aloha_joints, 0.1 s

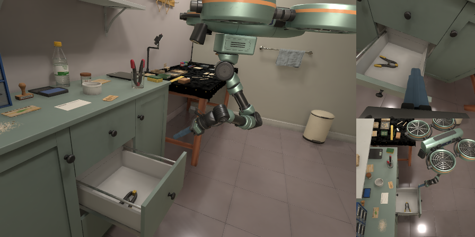R joints 13 -40 -70 135 99 82 39, 286 166 333, 70 -31 -64, -27 -95 17, 0. Torso joints 351. Camera 373 1019 776, -10 -92 -38, -99 7 8
[0.227, -0.694, -1.221, 2.353, 1.721, 1.436, 0.680, 0.00, 0.351]

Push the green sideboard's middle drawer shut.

[0.133, -0.722, -1.146, 2.275, 1.783, 1.391, 0.789, 0.00, 0.351]
